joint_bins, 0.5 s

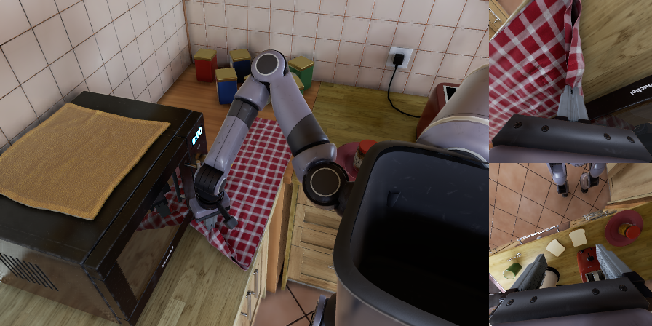R joints 154 19 -121 83 -32 98 -130, 374 -124 401, 0 0 -100, 0 100 0, 94. L joints 125 40 91 135 -82 -58 -125, 13 537 52, 7 15 -99, -81 59 3, 2. Torso joints 420. Camera -461 181 844, 64 33 -69, 44 -90 -2

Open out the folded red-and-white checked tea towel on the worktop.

128 128 128 128 128 128 128 255 123 137 115 123 129 137 191 0 128
